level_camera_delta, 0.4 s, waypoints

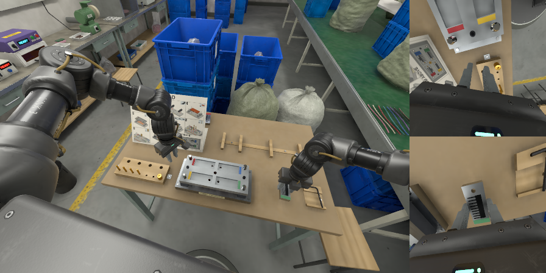R 355 694 301, 0 100 -1, 96 0 -28, 40. L -145 616 413, 0 100 0, -64 0 -77, 24. Base. Camera 758, 0 76 66, 100 0 0

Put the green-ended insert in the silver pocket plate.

R442440504500459500461 L499500500500500500500 B500500500
